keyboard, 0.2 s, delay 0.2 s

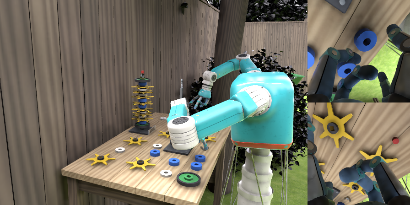R 315 416 1666, -23 97 -4, 78 16 -61, 55, tips 0 -86 117, -11 0 104, 0 -18 79, -82 0 118. L 193 477 1144, 34 94 7, 49 -24 84, 31, tips 0 61 123, 5 0 113, 0 17 79, -61 0 124. Base. Camera 543, 0 22 97, 100 -1 0

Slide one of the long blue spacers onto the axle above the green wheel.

L> d1 f10 w1 z2 thumb 0 2 0
